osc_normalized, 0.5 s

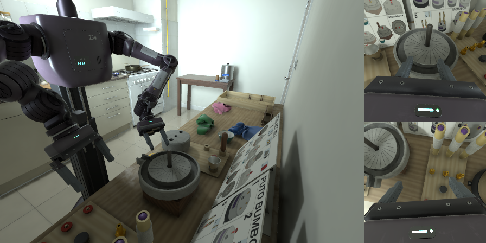R 503 -286 218, 48 13 -87, 25 -97 0, 110. L 521 -21 164, 76 -42 -49, -48 -88 0, 58. Base. Camera 887 -483 537, -45 79 -42, 87 49 1

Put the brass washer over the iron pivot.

[0.000, 0.000, 0.000, 0.000, 0.000, 0.000, -1.00, -0.382, 0.256, -0.276, 0.241, 0.468, 0.020, -0.05, 0.000, 0.000, 0.000]
